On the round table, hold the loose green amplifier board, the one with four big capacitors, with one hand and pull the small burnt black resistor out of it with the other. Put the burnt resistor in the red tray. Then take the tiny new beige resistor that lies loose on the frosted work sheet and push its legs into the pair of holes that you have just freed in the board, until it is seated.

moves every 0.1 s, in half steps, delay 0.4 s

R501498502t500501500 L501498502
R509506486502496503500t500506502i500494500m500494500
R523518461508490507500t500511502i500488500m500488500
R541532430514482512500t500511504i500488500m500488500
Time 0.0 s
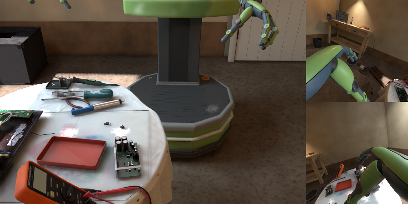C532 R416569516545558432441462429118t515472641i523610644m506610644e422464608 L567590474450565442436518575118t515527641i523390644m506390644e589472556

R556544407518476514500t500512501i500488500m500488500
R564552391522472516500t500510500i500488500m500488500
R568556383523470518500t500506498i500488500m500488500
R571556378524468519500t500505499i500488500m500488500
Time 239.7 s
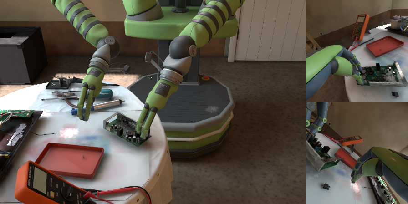C532 R446640451469585457489452413000t515533646i523543643m506544644e409554558 L492640433470595502527506596024t515480647i524444646m506439643e574557527

L495498506498500497500
Le500508497
hold
hold
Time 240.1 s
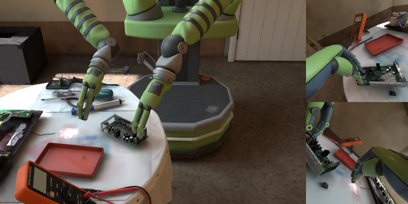C532 R445639451468584456490451414000t515533646i523543643m506544644e410552558 L490641434476597498527508596024t515480647i524444646m506439643e569554529

hold
R514508502498498504500e549458472 L501500502
R511506502495498506500e597410453 L501502502
R508498501492498509500e642380443 L501502502
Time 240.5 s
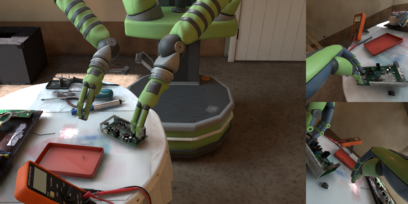C532 R446639451468584456490451414000t515533646i523543643m506544644e410552558 L489641435476597498527508596024t515480647i524444646m506439643e569555529

R496490501490500510500e660386447 L504502502
R496488501490500510500e664412453 L502502503
R496486498488500511500e662436460
R500488497486498515500e663464462 L500502503
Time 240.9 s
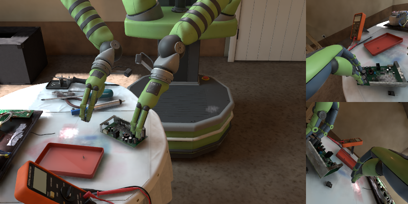C532 R447641451467582453493448415000t515533646i523543643m506544644e422541552 L490641435476597498527508596024t515480647i524444646m506439643e569555528

R504488495481498519500e653490464 L501502502
R506490495478496521500e625514467 L501502502
R508492497478496524500e593530471 L501502502
R508496497479496523500e567536476 L500502503
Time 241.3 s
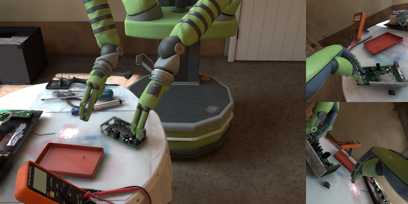C532 R446639450462575447498441419000t515533646i523543643m506544644e449528545 L489642435476597498527508596024t515480647i524444646m506439643e569555528

R509498498480498520500e547536480
R507498500483498517500e534536482 L501504502
R504498499487498512500
R503498500492498509500
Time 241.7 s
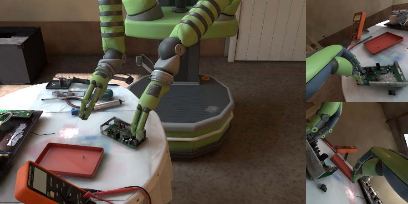C532 R447637449456564438506433426000t515533646i523543643m506544644e467531541 L489643435476597498527509596024t515480647i524444646m506439643e569556528

hold
hold
hold
hold
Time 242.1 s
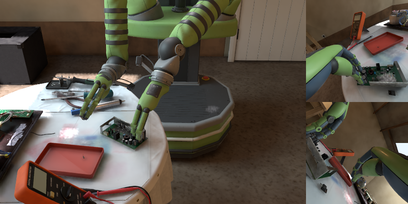C532 R447637448452555432513428432000t515533646i523543643m506544644e471535538 L489643435476597498527508596024t515480647i524444646m506439643e568556528

R504496499506502495500
R506494498513502491500
R509492496521502485500
R509490496524502482500
R509488496527502480500
